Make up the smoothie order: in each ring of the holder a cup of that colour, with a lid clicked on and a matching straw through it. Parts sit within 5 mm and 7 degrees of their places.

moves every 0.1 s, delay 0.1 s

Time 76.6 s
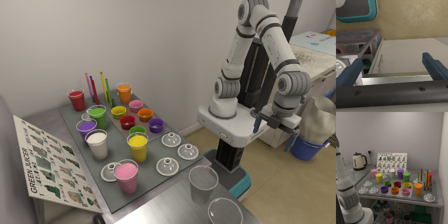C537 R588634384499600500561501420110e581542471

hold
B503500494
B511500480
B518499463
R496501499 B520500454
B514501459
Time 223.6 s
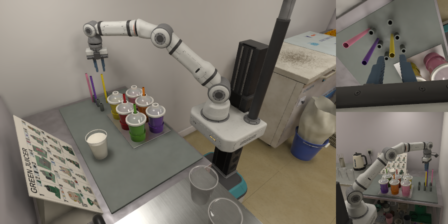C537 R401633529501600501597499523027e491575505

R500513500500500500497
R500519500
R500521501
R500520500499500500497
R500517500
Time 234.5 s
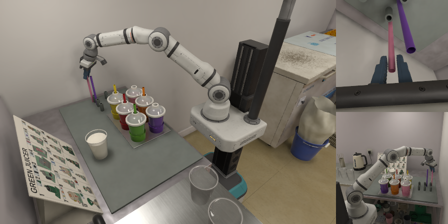C537 R376645531464593508482501402017e488580505

hold
R501499500500500500497
R500499500
hold
R500499500
R500492500
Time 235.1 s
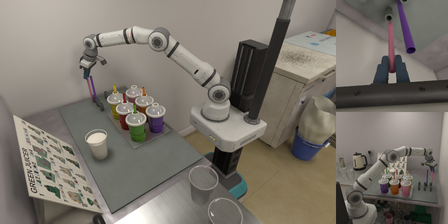C537 R376645531464593508482501402012e487580505

R500482500
R501467500
R504456500
R514455501
R526461501
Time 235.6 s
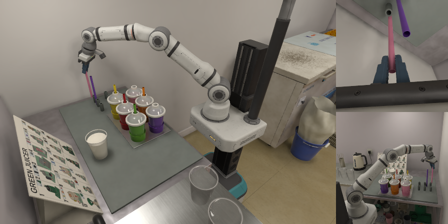C537 R377633531464593508482501402012e489578504

R539468498
R548472493
R551475488
R551477485
R551479482
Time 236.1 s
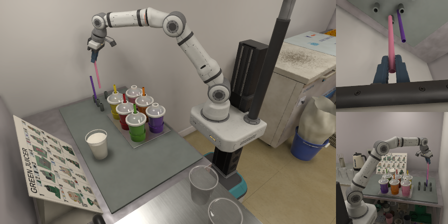C537 R396617528463593508482501402012e508559501

R552480481
R552480482
R551480482
R551481482
R551482481
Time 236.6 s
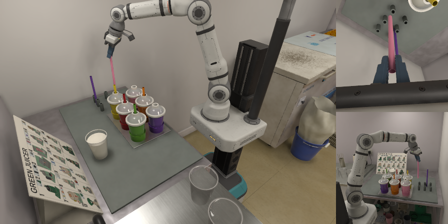C537 R422606519463593508482501402012e534545493

R551484481
R548487482
R538491486
R525495491
R511499496
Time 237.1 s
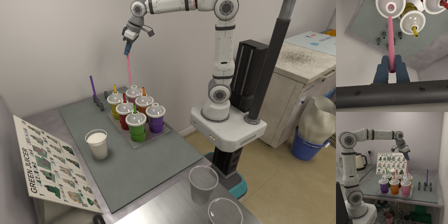C537 R446599509463593508482501402012e559540488

hold
R500500500
hold
R500501500
R500506500
R500512500
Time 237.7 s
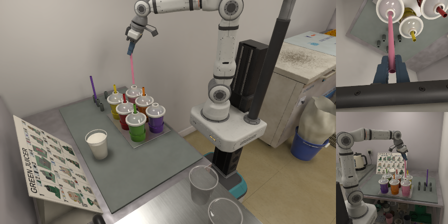C537 R449599508464593508482501402012e562539487

R500519500
R500526500
R500537500
R500546500
R500553500
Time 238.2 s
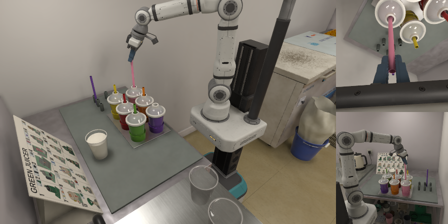C537 R449610508464593508482501402012e561540488

R500554500
R500551500
R500545500
R501535500
R501524500
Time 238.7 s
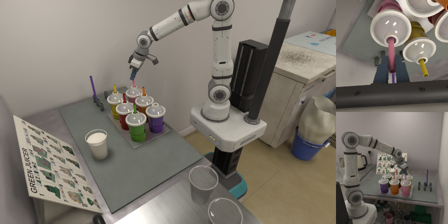C537 R449636508464593508482501402012e552540489

R500512500
R500503500499500500500
hold
hold
R500502500
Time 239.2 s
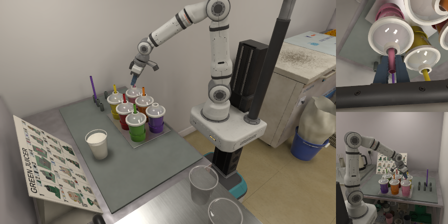C537 R449642508464593507482500402012e549541489

hold
R500503500
hold
hold
hold
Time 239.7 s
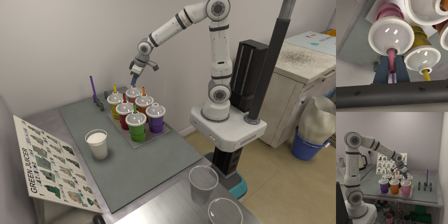C537 R449643508464593507482500402012e549541489

R500501499500500499516
hold
hold
hold
hold
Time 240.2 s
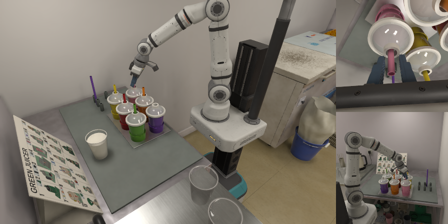C537 R449643507465593507482501402027e549541489

hold
hold
hold
R500493500
R500484501
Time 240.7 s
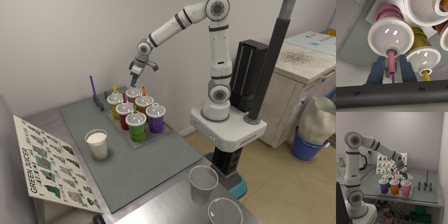C537 R449643507465593507482501402027e549541489

R498472501
R495465501500500499500
R485468503500500498500
R473477505499500497500
R460489508499500496500
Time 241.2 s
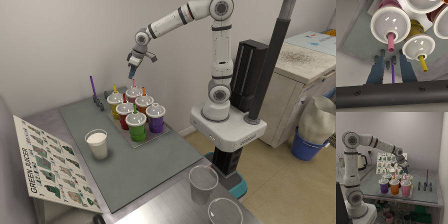C537 R447630508466594507482501402027e552540489

R452495510499500495500
R448500511499500495500
R447503511499500496500
R448505511500500496500
R449506511500500496500
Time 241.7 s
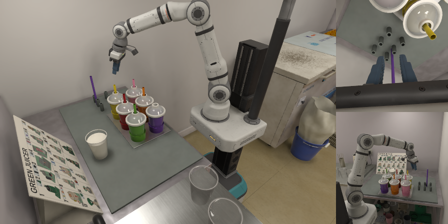C537 R423627514474596505482500402027e527547494

R448507511500500497500
R448508511499500497500
R450507510499500497500
R453507509499500497500
R464505507500500498500
